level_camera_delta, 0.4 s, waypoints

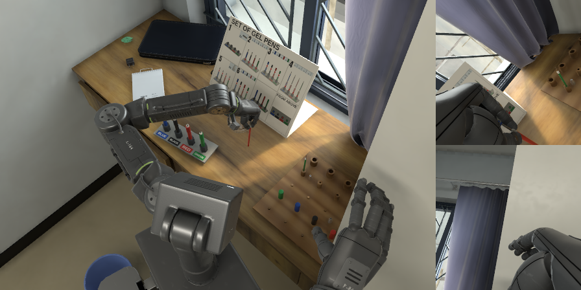R 124 525 249, 10 42 90, 58 -76 30, 81, tips 13 -10 103, 18 89 104, 3 90 105, -11 90 102, -24 88 86. L 19 1045 800, 1 100 0, -86 1 -51, 0, tips 12 -30 104, 14 -45 106, 5 -36 61, -8 -34 54, -18 -33 49. Base. Camera 2165, -7 82 57, 100 8 0

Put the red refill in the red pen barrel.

R499500500500500500500t500500500 L358471576500475501500t500499500i500502499m500500500r500500500l500500500 B500500500
